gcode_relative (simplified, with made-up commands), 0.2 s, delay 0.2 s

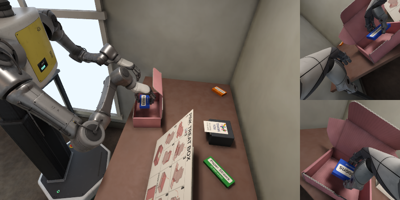R 577 13 891, 3 12 -99, 100 -6 2, 53, tips 13 16 134, 25 85 135, 7 86 135, -11 86 131. L 497 235 898, 14 -3 -99, -96 23 -14, 77, tips 11 -4 134, 25 -98 136, 7 -98 135, -11 -98 132. Base. Camera 553 -761 1551, 5 76 -65, 100 -8 -1

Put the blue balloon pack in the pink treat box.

T1 G91 G1 X1.7 Y0.1 Z-27.9 A0.0 B0.0 C0.0 S38.4
